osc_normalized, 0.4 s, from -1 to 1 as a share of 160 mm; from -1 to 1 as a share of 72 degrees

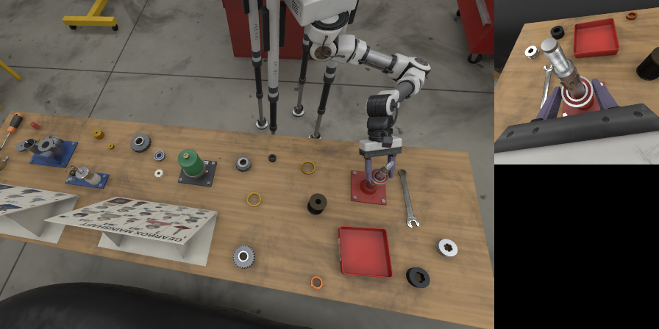R 761 -36 916, 72 -16 -67, -22 -97 -1, 58. Base. Camera 943 -468 1715, -43 5 -90, 32 94 -10

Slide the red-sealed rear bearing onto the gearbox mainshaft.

[0.001, 0.004, -0.163, 0.000, 0.000, 0.000, 0.13, 0.000, 0.000, 0.000]
